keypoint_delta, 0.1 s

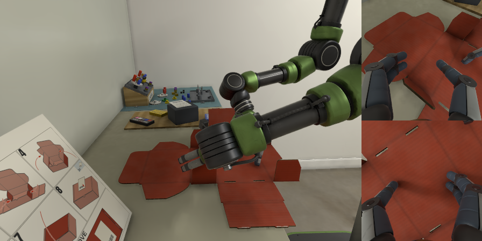R 167 377 644, -25 90 -35, -86 -4 51, 100, tips 0 -59 145, 12 58 147, -12 58 146. L 25 342 574, -43 61 66, 85 3 53, 60, tips 0 39 146, 12 -38 147, -12 -38 147. Base. Camera 399, -2 35 94, 100 6 0

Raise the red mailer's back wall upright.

R501508500504501498496501503t500500500i500500500m500502499 L505518500484499490515500509t500488500i500512500m500512500 B500500500
